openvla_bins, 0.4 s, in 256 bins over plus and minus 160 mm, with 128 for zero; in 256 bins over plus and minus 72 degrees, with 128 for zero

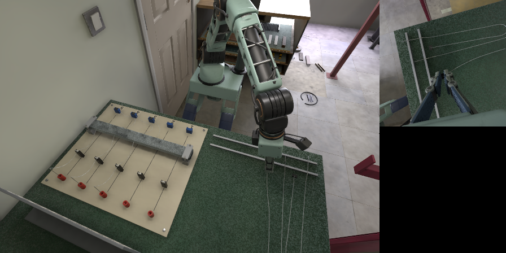R 272 134 633, 26 67 70, -32 74 -59, 10. Base. Camera 644, -2 -62 -78

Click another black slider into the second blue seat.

63 96 150 128 129 129 0 128 128 128
